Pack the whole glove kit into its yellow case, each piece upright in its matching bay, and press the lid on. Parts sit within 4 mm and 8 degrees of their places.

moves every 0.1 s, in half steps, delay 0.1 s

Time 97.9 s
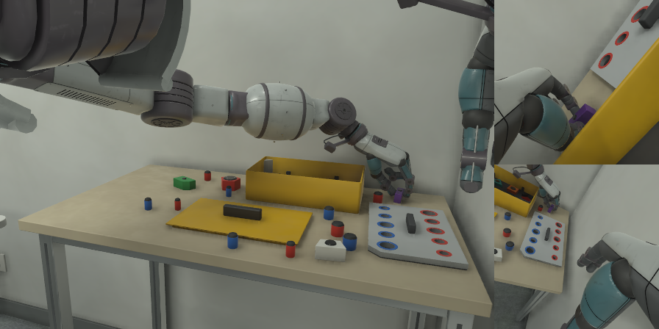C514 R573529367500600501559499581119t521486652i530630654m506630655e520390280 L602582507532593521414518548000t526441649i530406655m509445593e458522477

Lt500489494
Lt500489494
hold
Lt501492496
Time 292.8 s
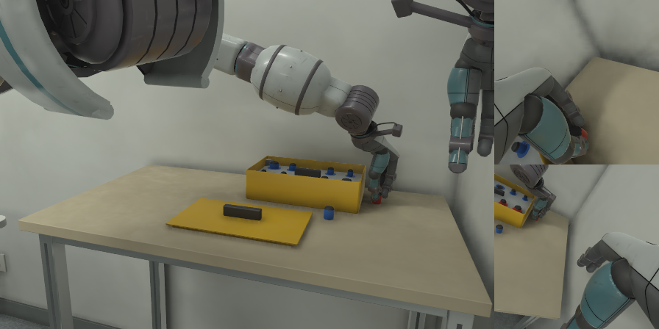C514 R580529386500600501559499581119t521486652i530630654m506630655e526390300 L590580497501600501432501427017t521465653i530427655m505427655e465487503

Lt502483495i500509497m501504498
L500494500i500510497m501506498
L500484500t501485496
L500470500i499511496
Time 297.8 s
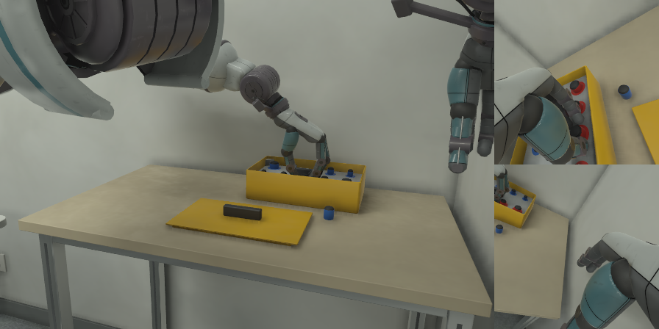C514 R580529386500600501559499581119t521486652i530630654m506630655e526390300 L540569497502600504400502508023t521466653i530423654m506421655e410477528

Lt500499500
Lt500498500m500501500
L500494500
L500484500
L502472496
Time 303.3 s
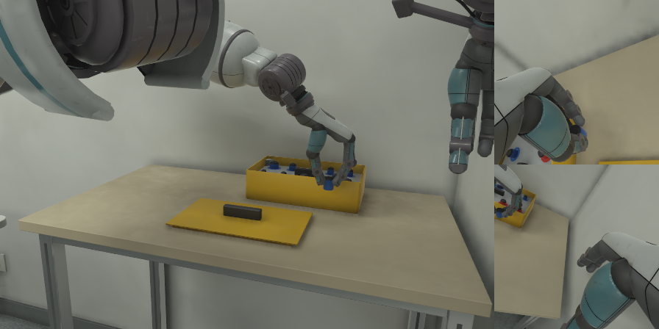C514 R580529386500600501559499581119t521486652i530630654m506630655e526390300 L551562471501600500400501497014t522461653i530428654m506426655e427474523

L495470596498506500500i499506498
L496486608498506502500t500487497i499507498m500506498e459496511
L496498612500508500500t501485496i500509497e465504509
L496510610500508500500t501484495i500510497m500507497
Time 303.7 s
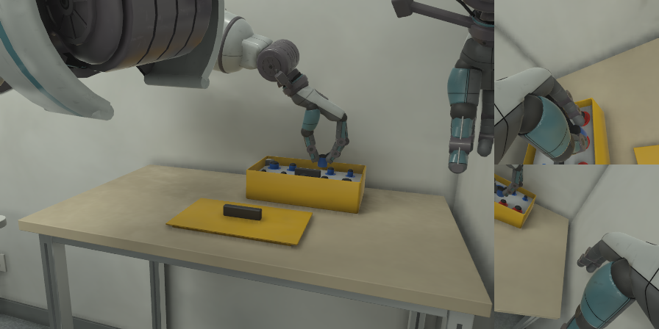C514 R580529386500600501559499581119t521486652i530630654m506630655e526390300 L550554490500600500400500501014t522461653i530428654m506426655e418470525

L494516604500506500500
L495520592500506500500
L496520576
L498514556502504500500e492520503
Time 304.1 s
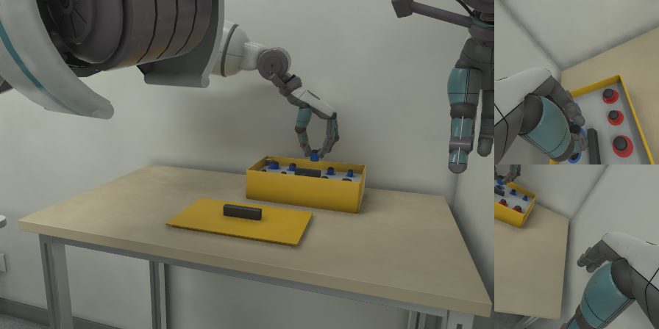C514 R580529386500600501559499581119t521486652i530630654m506630655e526390300 L549557512500600499400500507013t522460653i530428654m505426655e413476527

Re500500502 L497510538e498508502
L499506518
Lt500487496i499508497
Lt500490497i499506498m501506498
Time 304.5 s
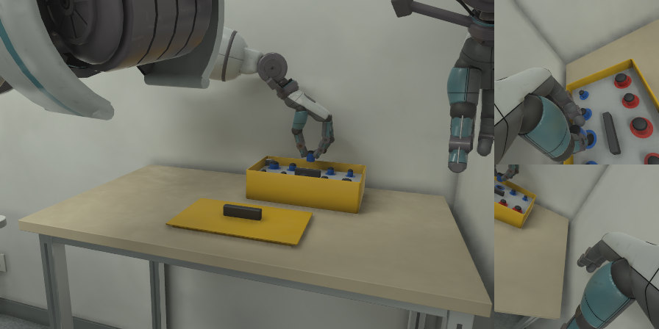C514 R580529386500600501559499581119t521486652i530630654m506630655e526390300 L548559520500600500400500509013t522460653i530428654m505426655e412479528

hold
Lt500489497
L502508498502500498500m501505498
L502516496504500496500
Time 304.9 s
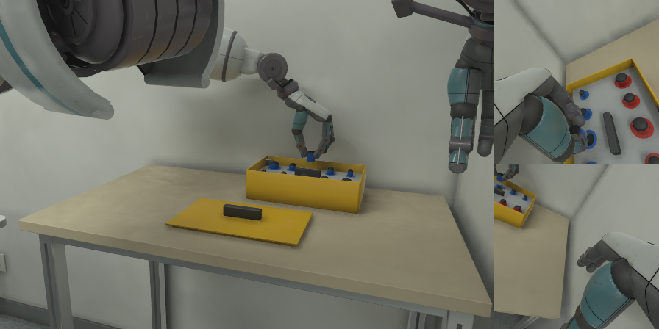C514 R580529386500600501559499581119t521486652i530630654m506630655e526390300 L548559521500600500400500508014t522461653i530428654m505426655e412479528

L502526494504500496500
L500528498504500498500
L500528500
L500522500e502508500
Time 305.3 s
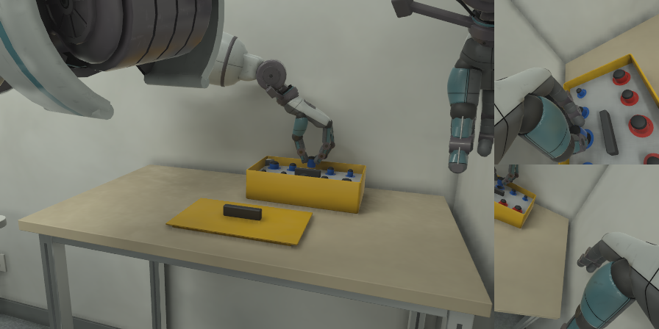C514 R580529386500600501559499581119t521486652i530630654m506630655e526390300 L549564520502600503400502508014t522461653i530428654m506426655e412481528

L500520500e502506500
L500516500e502506500
Re504500494 L500510500e502502500
hold
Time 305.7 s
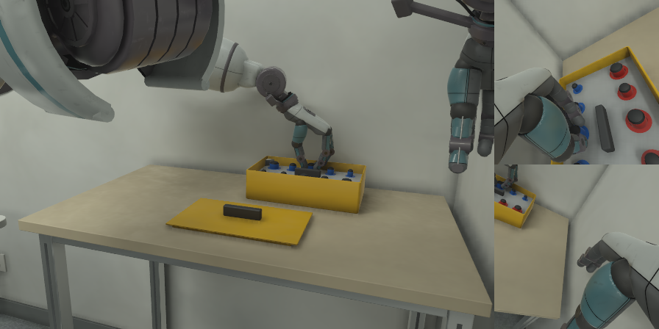C514 R580529386500600501559499581119t521486652i530630654m506630655e525390301 L549568520502600503400502509014t522461653i530428654m506426655e413483528

hold
hold
Lt500491498i500504498m500504498
Lt500497499i500501499m500501499
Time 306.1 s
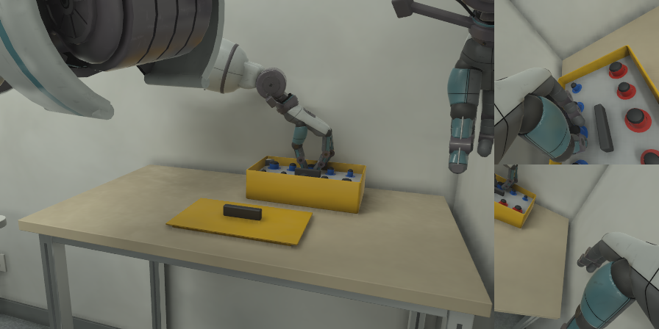C514 R580529386500600501558499581119t521486652i530630654m506630655e526390300 L549569520502600503400502509014t522461653i530428654m506426655e413483528

Lt500501500i500499500m500499500
hold
Lt500501500i500499500m500499500
Lt500501500i500499500
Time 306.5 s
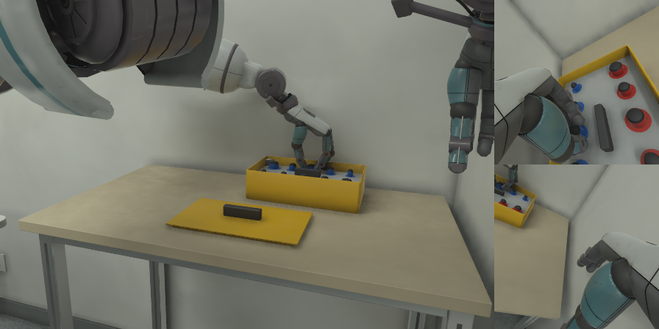C514 R580529386500600501559499581119t521486652i530630654m506630655e526390300 L549569520502600503400502509017t522463653i530427654m506425655e413483528

Lt500503500i500497500m500497500
Lt500507500i500491500m500491500
Li500491500
Lt500503500
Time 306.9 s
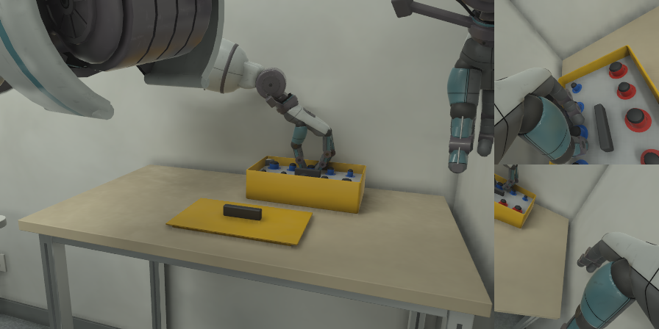C514 R580529386500600501559499581119t521486652i530630654m506630655e526390300 L549569520502600503400502509024t521466653i530423654m506421655e413483528

Lt500499500m500499499
hold
L500498500
L500488500
L500476500
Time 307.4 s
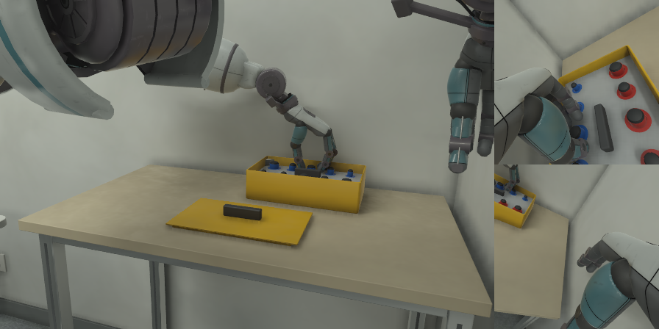C514 R580529386500600501559499581119t521486652i530630654m506630655e526390300 L549569520502600503400502509032t521468653i530417654m506416654e413483528

L498462498500498500500
L494450494500496500500e492466499
L485446483500490500500e486452499
L476450470498482500500
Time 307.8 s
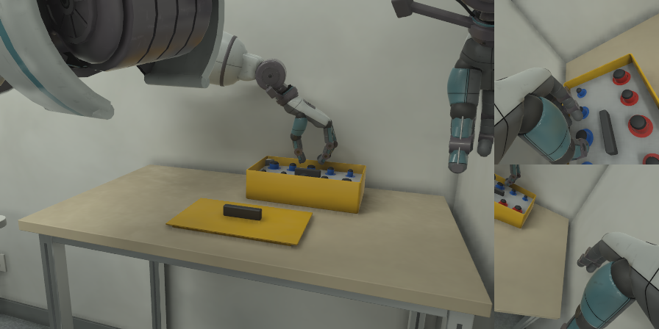C514 R580529386500600501559499581119t521486652i530630654m506630655e526390300 L548561519502600503400502507032t521468653i530417654m506416654e412479528

L465464455498472500500
L458474449500466500500
L454488444500462502500
L454498442498462502500e486484499
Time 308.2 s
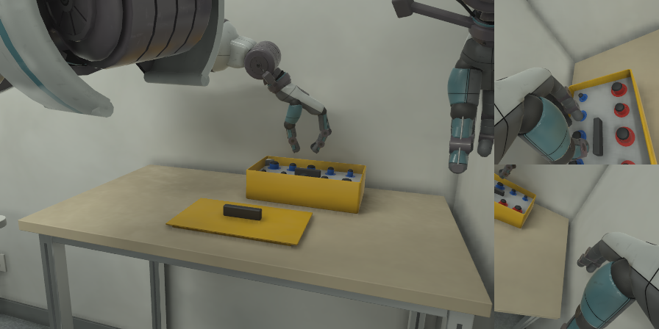C514 R580529386500600501559499581119t521486652i530630654m506630655e527390299 L542553511502600503401502489032t521468653i530417654m506416654e406469528

L456504443498462502500e488492501
L454510442498462502500e494500502
L454512442498462500500e502508502
L454516442500462500500e510512501
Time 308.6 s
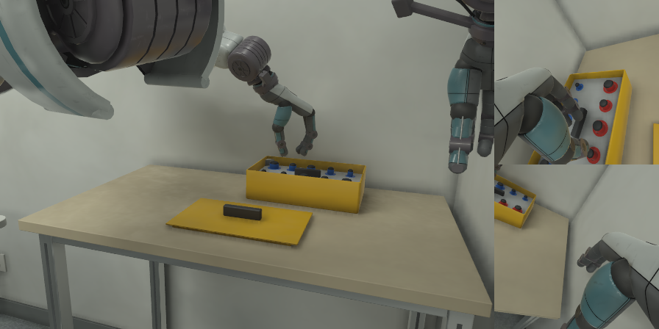C514 R580529386500600501559499581119t521486652i530630654m506630655e526390300 L532554499501600502408502462032t521468653i530417654m506416654e403468528

L454520442500462502500e520516499
L454522442498462502500e526512498
L456522443498462502500
L454526442498462502500
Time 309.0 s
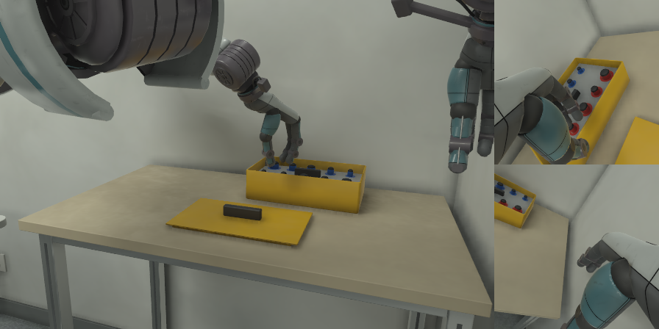C514 R580529386500600501559499581119t521486652i530630654m506630655e526390300 L522557487501600502422502438032t521468653i530417654m506416654e405470528

L452530440500462504500e551524494
L454530442500462502500e551524494
Re502500498 L454530442500462502500e557528490
L456530445500464502500e557536488
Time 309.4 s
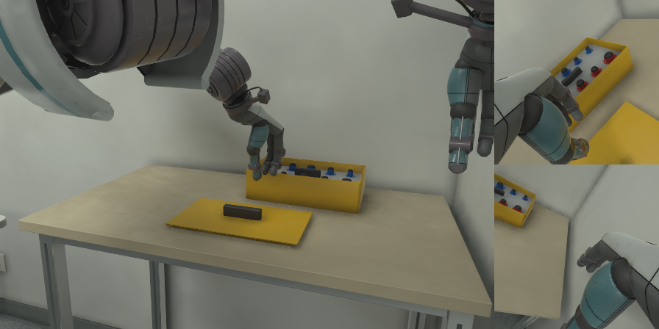C514 R580529386500600501559499581119t521486652i530630654m506630655e526390300 L514562477501600501439502421032t521468653i530417654m506416654e414476527

L458532447498468504500e555536488
L465524457498472504500
L472520468500478504500
L484512479500486502500
